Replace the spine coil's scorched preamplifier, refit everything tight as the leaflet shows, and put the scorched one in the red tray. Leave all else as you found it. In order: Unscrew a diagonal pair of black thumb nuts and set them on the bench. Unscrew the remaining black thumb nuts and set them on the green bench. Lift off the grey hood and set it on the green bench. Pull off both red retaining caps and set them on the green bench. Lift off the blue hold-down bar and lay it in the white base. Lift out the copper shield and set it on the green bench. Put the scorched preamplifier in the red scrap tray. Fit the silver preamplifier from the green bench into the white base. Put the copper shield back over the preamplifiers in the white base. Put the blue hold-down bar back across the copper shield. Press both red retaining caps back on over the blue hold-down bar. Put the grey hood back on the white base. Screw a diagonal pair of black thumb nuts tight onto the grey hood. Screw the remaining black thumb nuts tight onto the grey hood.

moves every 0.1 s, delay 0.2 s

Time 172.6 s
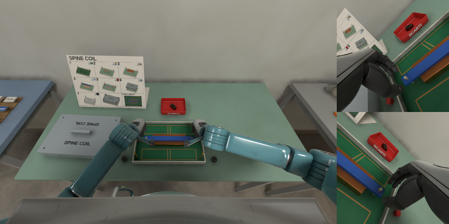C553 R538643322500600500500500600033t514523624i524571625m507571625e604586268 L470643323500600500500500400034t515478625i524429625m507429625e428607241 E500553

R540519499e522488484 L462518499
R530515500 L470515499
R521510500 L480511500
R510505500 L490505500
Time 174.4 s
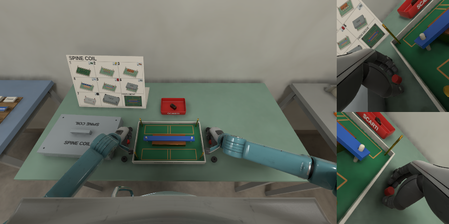C553 R558659322500600500501500600033t514523624i524571625m507571625e614582259 L450659322500600500499500400034t515478625i524429625m507429625e415604234 E500553

hold
Ri500495500m500495500 Lt500494500i500505500m500505500
Rt500503501i500495500m500495500 Lt500495500i500505500m500506500
Ri500495500m500495500 Lt500495500i500505500m500505500
Rt500503500i500495500m500495500 Lt500495500i500505500m500506500
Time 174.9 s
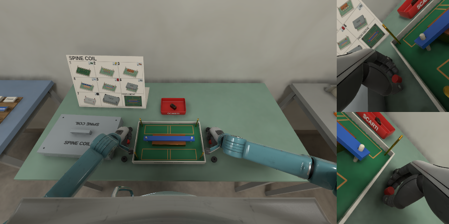C553 R558659322500600500501500600025t515527624i524566625m507566625e614582259 L450659322500600500499500400024t515472625i524433625m507433625e415604234 E500553

Rt500505500i500495500m500495500 Lt500495500i500505500m500506500
Rt500506500i500495500m500495500 Lt500500499i500505500m500501500
Rt499500500i500494500m499499500 Lt500500499i500505500m500500499
Rt500503499i499499500m499498499 Lt501492498i499502499m500505498
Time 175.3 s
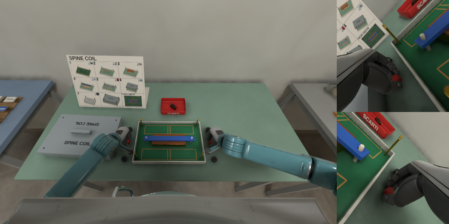C553 R558659322500600500501500600016t515530625i524560625m507561626e614582259 L450659322500600500499500400014t515468625i524439625m507439626e415604234 E500553

Rt501512496i498496498m499494497 Lt502483495i498504498m499509497
Rt502521493i498493497m500491496 Lt502479494i498506497m499510496
Rt502519494 Lt502481494
Rt501517495
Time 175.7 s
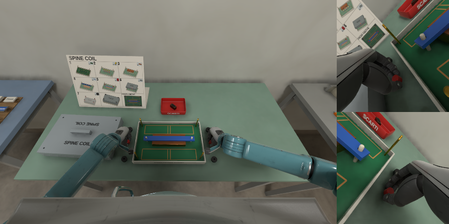C553 R558659322500600500501500600014t515530625i524558626m506559626e614582259 L450659322500600500499500400012t515468624i524440625m507440626e415604234 E500553

R500499500m499491496 L500499500t501483494i499508497
R500497500 L500498500
R499491500 L500492500
R498483500 L501483500
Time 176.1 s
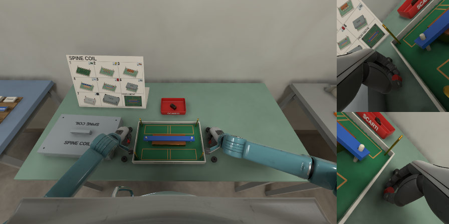C553 R558659322500600500501500600012t515532624i524558625m507559626e614582259 L451659322500600500499500400011t515466624i524440625m506440626e415604234 E500553

R491476501500498500500 L508475500500502500500
R480470501500495500500e500493511 L518470500500504500500
R470469500500493500500e494496516 L529469500500507500500
R462472500500492500500e487501518 L537472500500509500500
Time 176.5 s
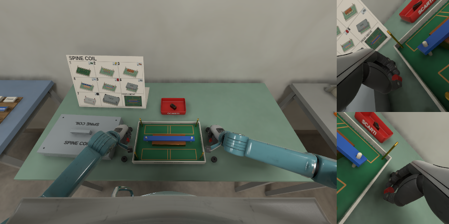C553 R557653322500600500500500600012t515532624i524558625m506559626e616580260 L452653322500600500499500400011t515466624i524440625m506440626e414604234 E500553

R459479500500491500500e482505519 L540478500499509500500
R461485500500491500500 L538485500499509500500
R469493500500492500500 L531493500500508500500
R479500500499495500500 L522500500500505500500
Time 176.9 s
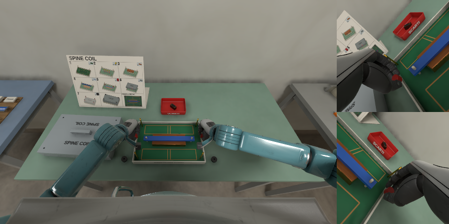C553 R542641322500600500488500599012t515532624i524558625m506559626e611581267 L466641322500600500487500401011t515466624i524440625m506440626e419605240 E500553

R488503500500497500500 L513503500500503500500
R495502500
hold
R500500500
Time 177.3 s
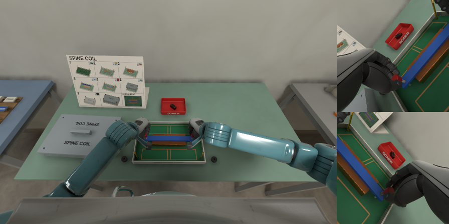C553 R532640322500600500480500598012t515532624i524558625m506559626e605583271 L476640322500600500479500402011t515466624i524440625m506440626e424606244 E500553

hold
L500501500
R500503500 L500504500
R500506500 L500506501t500483495i498507498
R500507500 L500506501
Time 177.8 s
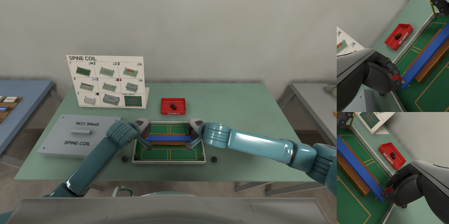C553 R532640322500600500480500598012t515532624i524558625m506559626e605583271 L476640322500600500479500402011t515466624i524440625m506440626e424606244 E500553

R500505501 L500505501
R500504500 L500505500
R500504500 L500505500
R500505500 L500504500
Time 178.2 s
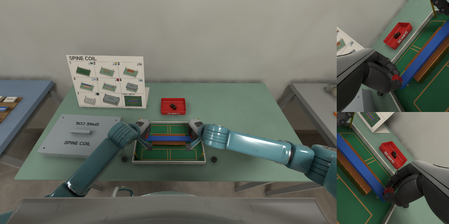C553 R532643322500600500480500598012t515532624i524558625m506559626e605584271 L476643322500600500479500402011t515466625i524440625m506440626e424606244 E500553

R500505500t500516495i498492497 L500504500
hold
R500501500
hold
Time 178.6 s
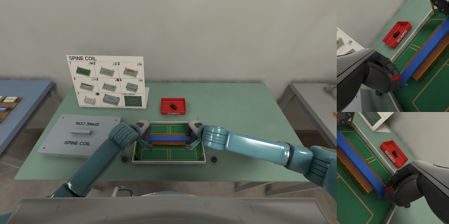C553 R532645322500600500480500598012t515532624i524558625m506559626e604584270 L476645322500600500479500402011t515466625i524440625m506440626e425606243 E500553

hold
Rt500508498i499496499m500495498 Lt500491498i499504499m500505498
Rt501500500i500500501m500499500 Lt500501500i500501500m500501500
Rt500499500i500501500m500501500 Li500499500m500499500
Rt500499500i500501500m500502500 Lt500501500i500498500m500498500
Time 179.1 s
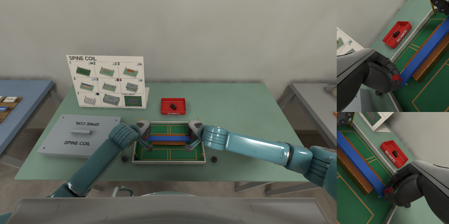C553 R532645322500600500480500598012t515532624i524558625m506559626e604585270 L476645322500600500479500402011t515467625i524440625m506440626e425606243 E500553

Rt500499499i500502499m500502499 Lt500501500i500497500m500498500
Rt500498500i500503500m500503500 Lt500502500i500497500m500497500
Rt500492500i500511500m500509500 Lt500508499i500491500m500492499
Ri500511500m500509500 Lt500509499i500491500m500491499
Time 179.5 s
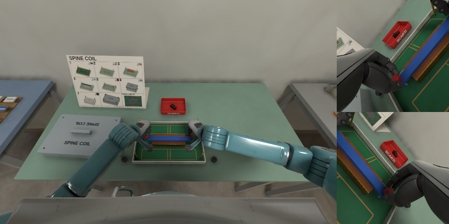C553 R532645322500600500480500598016t515530625i524560626m506562626e604585270 L476645322500600500479500402016t515469625i524438625m506438626e424606243 E500553

Rt500495500
Ri500503500 Lt501503500m500497500
hold
hold
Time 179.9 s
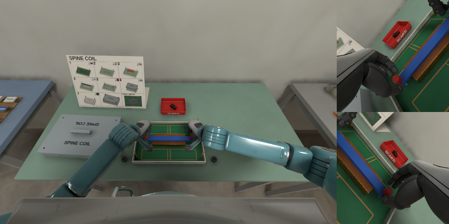C553 R532645322500600500480500598033t515523625i524571626m506571625e604585270 L476645322500600500479500402033t514477624i524429625m506429625e424606243 E500553

R500496500 L500497500
R499489500 L500490501
R499487505 L501487505
R498490511 L503490512
R497496515 L503497515
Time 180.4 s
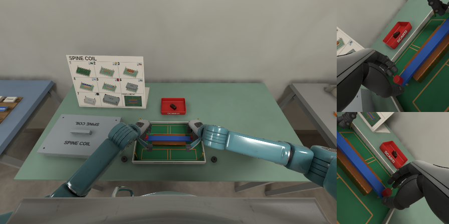C553 R532643322500600500480500598034t515522624i524571626m506571625e605584270 L476643323500600500479500402034t515478624i524428625m506428625e424606243 E500553

R497501514499500500500 L503501514
R498504509 L503504509
R500504504 L502504504
R500504501 L500505500
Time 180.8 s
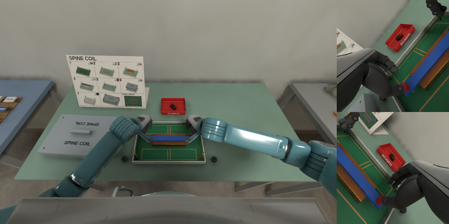C553 R531641327500600500480500598034t515522624i524571626m506571625e603583273 L477641328500600500479500402034t515478624i524428625m506428625e427606248 E500553

R500505500 L499506499
R500507500 L499508499
R500509500 L499510500
R501510500 L499511500
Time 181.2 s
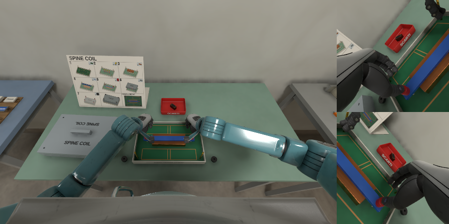C553 R531642329500600500480500598034t515522624i524571626m506571625e602584274 L478642329500600500479500402035t515478624i524428625m506428625e427606249 E500553

Re500501500 Lt500498500
R501507500 L499508499
R501503500 L499503499
R502498496 L498499496
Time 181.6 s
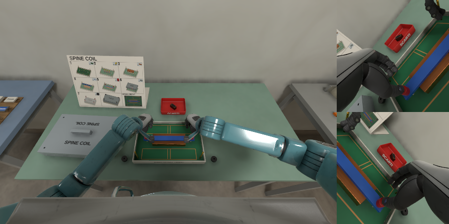C553 R530642329500600499480501598035t514522624i524571626m506571625e602583275 L478642330500600500478500402035t515479624i524428625m506428625e427606250 E500553

R503494490t501501500 L497495490
R503495485 L497496486
R503503484 L497502485t500501500
R502511488 L498510488e493499489
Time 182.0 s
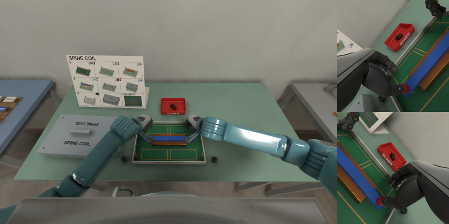C553 R531641326500600499480501598034t515522624i524571626m506571625e603583273 L477641327500600499479499402033t515477624i524428625m506428625e426606247 E500553

R501514495 L499514495
R500512499 L499513499
hold
hold
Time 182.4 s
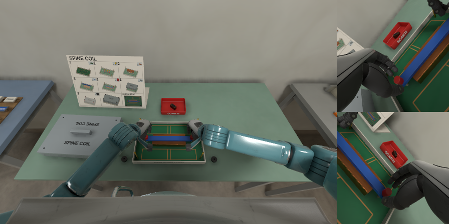C553 R532644322500600500480500598034t515523624i524571626m506571625e604584270 L476644322500600500479500402034t515478624i524428625m506428625e424606243 E500553

hold
Rt500504500i500494500m500495500 Lt500496500i500505500m500505500
hold
Rt500504500i500494500m500495500 Lt500496500i500505500m500505500
Rt500504500i500493500m500495500 Lt500496500i500505500m500505500
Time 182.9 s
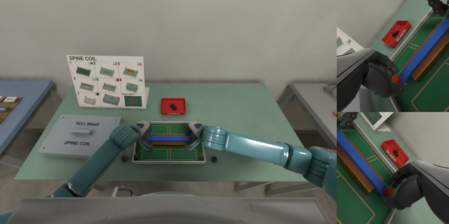C553 R532646322500600500480500598034t515523624i524571626m506571625e604585270 L476646322500600500479500402034t515478624i524429625m506428625e424606243 E500553

Rt500504500i500494500m500495500 Lt500496500i500505500m500505500
Rt500504500i500493500m500495500 Lt500496500i500505500m500505500
Rt500504500i500493500m500495500 Lt500496500i500505500m500505500
Rt500504500i500498499m500494500 Lt500496500i500505500m500505500
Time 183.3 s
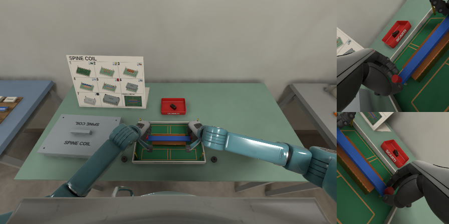C553 R532646322500600500480500598019t516529624i524561626m506563626e604585270 L476646322500600500479500402020t515472624i524436626m506436625e424606243 E500553

Rt499500500i499496499m500499499 Lt500496500i500506500m501500500
Rt500507498i498494498m500496498 Lt500496499i499502499m500502499
Rt501515495i498490497m500493496 Lt501489497i498505498m500506497
Rt502517494i498489496m500491496 Lt501487495i498506497m499508496
